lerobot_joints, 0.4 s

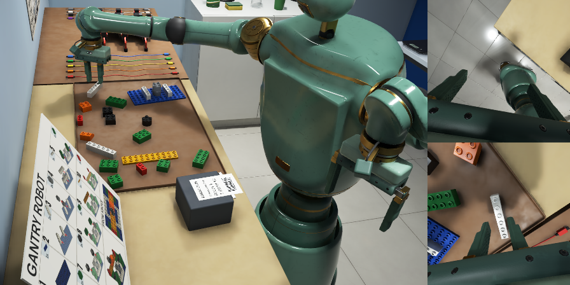R joints 62 70 -35 55 111 -119 -24, 463 -657 875, 0 2 -100, 68 -73 -1, 32. L joints 153 79 -114 127 162 -134 103, 360 355 1058, 0 0 -100, 9 -100 0, 110. Torso joints 243. Base. Camera 943 635 1563, -52 -64 -57, -81 58 9
{"right_j1.pos": 62.5, "right_j2.pos": 69.8, "right_j3.pos": -34.8, "right_j4.pos": 55.4, "right_j5.pos": 111.3, "right_j6.pos": -119.5, "right_j7.pos": -23.9, "right_grip.pos": 29, "left_j1.pos": 152.7, "left_j2.pos": 79.3, "left_j3.pos": -113.8, "left_j4.pos": 126.7, "left_j5.pos": 162.3, "left_j6.pos": -133.6, "left_j7.pos": 103.3, "left_grip.pos": 100, "t1.pos": 242.8, "forward.pos": 0.0, "left.pos": 0.0, "turn_left.pos": 0.0}

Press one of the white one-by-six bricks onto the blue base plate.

{"right_j1.pos": 60.2, "right_j2.pos": 69.3, "right_j3.pos": -34.4, "right_j4.pos": 54.5, "right_j5.pos": 108.9, "right_j6.pos": -115.2, "right_j7.pos": -27.3, "right_grip.pos": 29, "left_j1.pos": 152.7, "left_j2.pos": 79.3, "left_j3.pos": -113.8, "left_j4.pos": 126.7, "left_j5.pos": 162.3, "left_j6.pos": -133.6, "left_j7.pos": 103.3, "left_grip.pos": 100, "t1.pos": 242.7, "forward.pos": 0.1, "left.pos": 0.0, "turn_left.pos": 0.0}
